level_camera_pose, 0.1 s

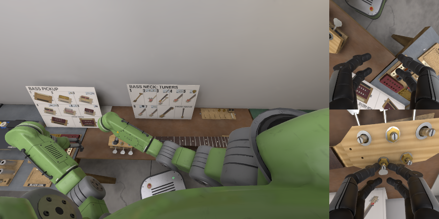R -239 728 298, 4 98 22, -99 0 15, 14, tips 19 -15 147, 18 15 147, -18 13 146, -18 -13 147. L -491 658 156, 0 100 0, -78 0 -63, 55, tips 19 36 147, 18 -36 147, -18 -36 147, -18 35 147. Base. Head -16 57. Camera 793, 0 84 54, 100 0 0
R440682325504598522401500515014t500500500i500500500m500500500r500500500 L377665289500600500422500437055t500500500i500500500m500500500r500500500 B500500500 E500500

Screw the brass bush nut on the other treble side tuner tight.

R440682324503598521401500515001t499501498i500501499m500505501r500495500
